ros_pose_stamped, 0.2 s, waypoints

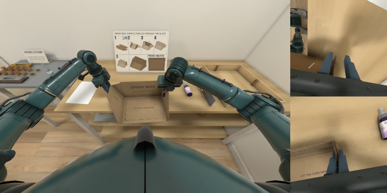R 511 -115 876, 42 2 -91, 6 -100 0, 3. L 531 216 850, 2 -20 -98, 100 6 0, 30. Base. Head 0 49. Camera 108 0 1266, 66 0 -75, 0 -100 0
right_pose: {position: {x: 0.5105, y: -0.1148, z: 0.8765}, orientation: {x: -0.977, y: -0.029, z: -0.213, w: 0.006}}
right_gripper: {position: 0.0034}
left_pose: {position: {x: 0.5306, y: 0.2164, z: 0.8502}, orientation: {x: 0.681, y: 0.725, z: -0.069, w: 0.076}}
left_gripper: {position: 0.0303}
base: {forward: 0.0000, left: 0.0000, turn_left: 0.000}
head: {pan: 0.000, tilt: 0.849}

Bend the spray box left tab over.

right_gripper: {position: 0.0002}
left_pose: {position: {x: 0.5246, y: 0.2184, z: 0.8502}, orientation: {x: 0.671, y: 0.734, z: -0.068, w: 0.076}}
left_gripper: {position: 0.0003}
head: {pan: 0.000, tilt: 0.846}
